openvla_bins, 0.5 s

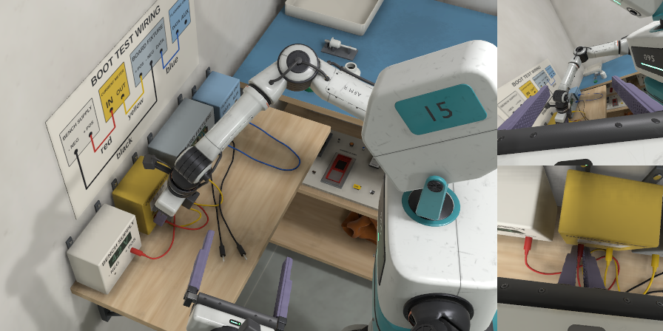R -204 121 1731, -35 47 81, 43 -68 59, 12. L -1 147 1231, 17 -70 70, 94 34 11, 128. Camera 1427, -1 -66 -75

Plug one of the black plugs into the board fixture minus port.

129 127 126 128 128 128 59 128 128 128 128 128 128 255
